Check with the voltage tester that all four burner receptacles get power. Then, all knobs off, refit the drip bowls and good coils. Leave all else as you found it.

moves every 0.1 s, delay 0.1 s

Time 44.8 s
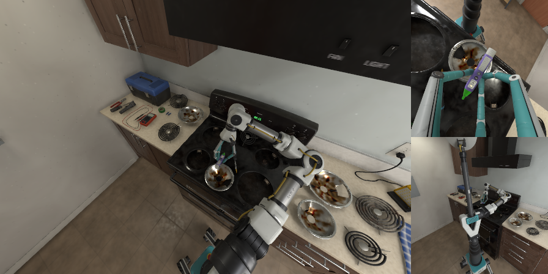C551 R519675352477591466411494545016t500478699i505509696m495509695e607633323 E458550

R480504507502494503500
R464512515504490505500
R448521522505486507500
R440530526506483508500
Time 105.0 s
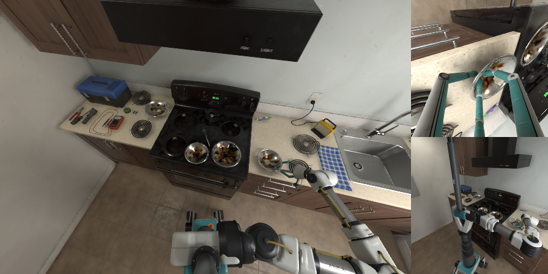C556 R624732341465579551455438564010t500490699i510506699m490506699e639656214 E499556

Ri496497500m504498500
Ri496497500m504498500
Ri496497500m504498500
Ri496497500m504497500
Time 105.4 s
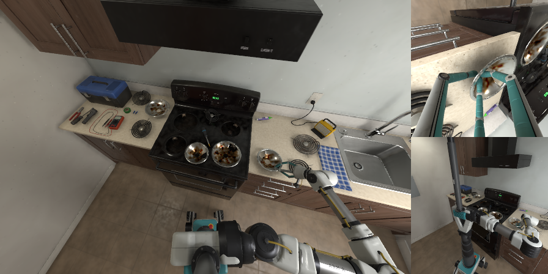C556 R624732341465579551455438564005t500488700i506504700m494504699e639656214 E499556

Rt500503499i496497498m504498498
Rt500508497i490494495m509495495
Rt500513495i485491492m515492492
Ri485491492
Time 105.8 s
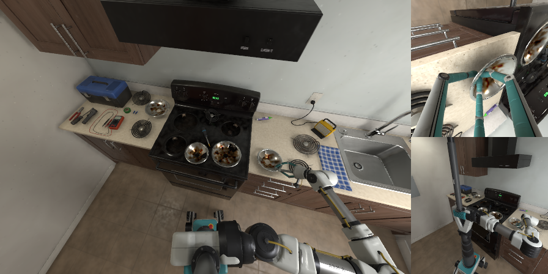C556 R624732341465579551455438564002t500489699i504503700m495503699e639656214 E499556

R499497499i485491493
R499491499
R499481499
R499468499
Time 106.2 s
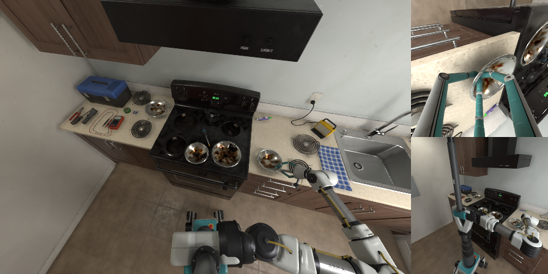C556 R624732341465579551455438564000t500490698i504502699m495502698e639656214 E499556

R499457499e499503497
R498451500e499503497
R498451500e500504500
R498458500500500500500
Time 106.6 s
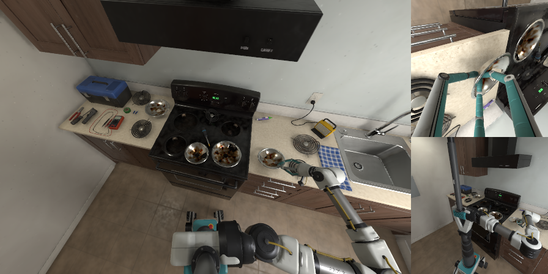C556 R624719341465579551455438565000t500490698i504503699m496502698e638656213 E499556

R499468499
R499482499
hold
hold
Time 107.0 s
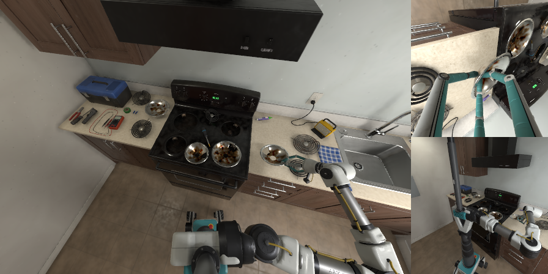C556 R624708341465579551455439565000t500490698i504503699m496502698e638656213 E499556

hold
hold
R489496506500501500500
R477495514500502500500
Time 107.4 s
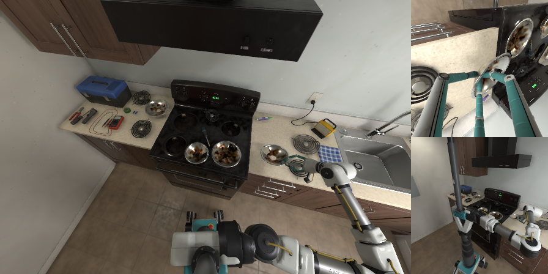C556 R624707341465579551455439565000t500490698i504503699m496502698e638656213 E499556

R460493527501503500500
R449492537501504500500
R441492547501504501500
R439493553501505501500
